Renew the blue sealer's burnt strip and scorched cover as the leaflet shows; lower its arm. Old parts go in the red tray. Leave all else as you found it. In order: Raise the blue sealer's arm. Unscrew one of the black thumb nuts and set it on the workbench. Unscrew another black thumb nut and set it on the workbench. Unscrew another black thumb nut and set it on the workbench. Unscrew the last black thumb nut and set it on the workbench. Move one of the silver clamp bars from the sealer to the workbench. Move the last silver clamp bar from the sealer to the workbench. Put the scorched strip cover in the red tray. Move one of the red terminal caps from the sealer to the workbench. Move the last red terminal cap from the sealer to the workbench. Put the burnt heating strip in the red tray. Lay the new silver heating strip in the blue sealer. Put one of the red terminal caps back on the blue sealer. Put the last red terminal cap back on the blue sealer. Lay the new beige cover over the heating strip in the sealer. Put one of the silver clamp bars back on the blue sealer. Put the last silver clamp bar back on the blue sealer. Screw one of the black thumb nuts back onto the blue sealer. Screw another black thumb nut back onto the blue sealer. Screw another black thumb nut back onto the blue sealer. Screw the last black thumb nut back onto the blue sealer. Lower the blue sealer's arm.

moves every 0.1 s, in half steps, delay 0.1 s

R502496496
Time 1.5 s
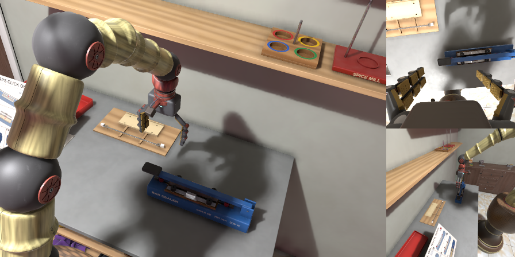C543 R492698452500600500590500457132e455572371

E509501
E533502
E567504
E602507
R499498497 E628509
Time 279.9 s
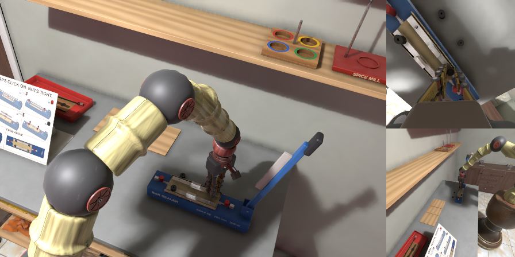C543 R542746437500600500593500538019e494601380

R498496500500630500500
R498496500500630500500
R499496502500628500500
R499496502500628500500
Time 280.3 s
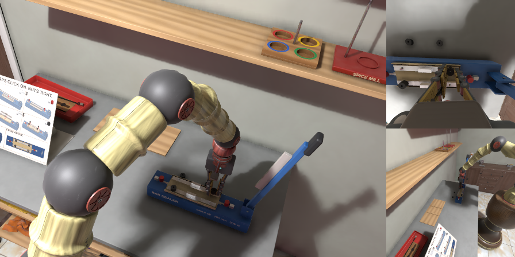C543 R542746436500600500592500461019e494601380

R500496502500628500500
R500496502500630498500
R500496502500630498500
R500496502501628498500
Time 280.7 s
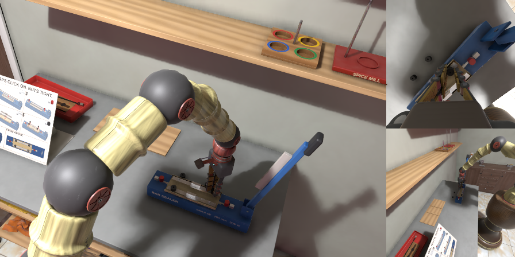C543 R542746437499600500528500404019e495602381

R500496502501628498500
R502496500501630498500
R502496500502630500500
R502496500500628500500
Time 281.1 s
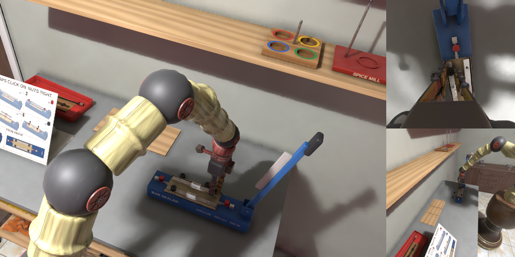C543 R541746437500600500434500425019e494602380

R502496500500626498510
R502494500500618498508
R502494500500600498500
R501494498500562500500
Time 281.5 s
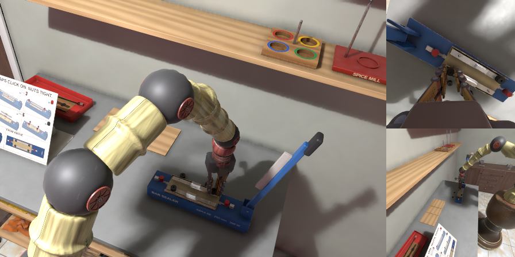C543 R542746437500600500400500490019e494602381

hold
R500496498
hold
hold
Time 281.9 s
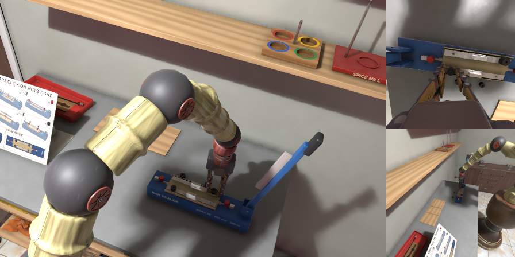C543 R542746437499600500402499518027e495601380

hold
hold
R500496498502452500500
R500496498502402500500
